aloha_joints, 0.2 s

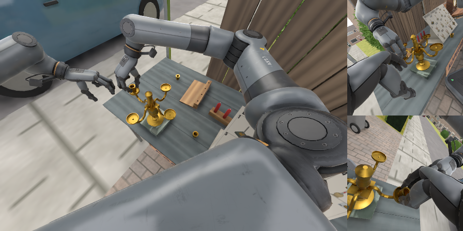R joints 75 47 -62 94 113 -71 -47, 541 -4 210, -2 -4 -100, -26 96 -3, 21, tips 16 28 123, 25 65 124, 6 66 125, -13 40 61. L joints 74 63 -70 85 141 -72 -59, 553 128 205, -26 -19 -95, 0 98 -20, 67, tips 17 -5 124, 27 -88 125, 6 -88 125, -13 -41 67. Torso joints 602. Base. Head -23 59. Camera 113 -27 601, 47 -20 -86, -39 -92 0
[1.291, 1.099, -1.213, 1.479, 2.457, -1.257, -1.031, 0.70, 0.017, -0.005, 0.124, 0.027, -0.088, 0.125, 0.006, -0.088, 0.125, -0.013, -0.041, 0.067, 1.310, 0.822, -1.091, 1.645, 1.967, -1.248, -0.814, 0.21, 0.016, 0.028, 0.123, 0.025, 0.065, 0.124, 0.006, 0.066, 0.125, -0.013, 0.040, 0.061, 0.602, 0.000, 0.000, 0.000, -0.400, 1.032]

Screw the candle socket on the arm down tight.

[1.293, 1.099, -1.212, 1.476, 2.458, -1.260, -1.031, 0.70, 0.017, -0.005, 0.124, 0.027, -0.088, 0.125, 0.006, -0.088, 0.125, -0.013, -0.041, 0.067, 1.328, 0.961, -1.186, 1.874, 1.744, -0.984, -0.268, 0.06, 0.018, 0.037, 0.121, 0.025, 0.061, 0.123, 0.006, 0.060, 0.123, -0.013, 0.041, 0.058, 0.600, 0.000, 0.000, 0.000, -0.400, 1.032]
